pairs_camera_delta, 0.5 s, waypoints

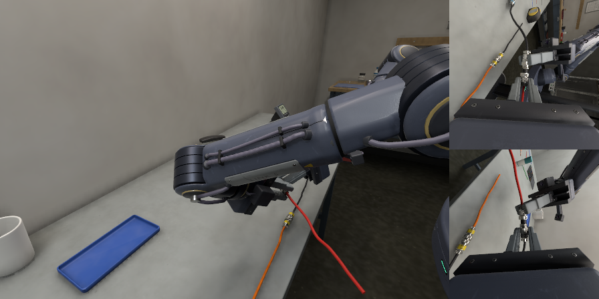R 133 69 559, -85 47 -23, -36 -84 -42, 17. L 127 89 510, 78 24 58, 47 -83 -29, 14. Camera 1275, -2 -92 -40

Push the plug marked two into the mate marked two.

R: position x=+0 y=+0 z=+0 rotation rx=+0.0 ry=+0.0 rz=+0.0 grip=-17 | L: position x=-2 y=-3 z=+7 grip=-14
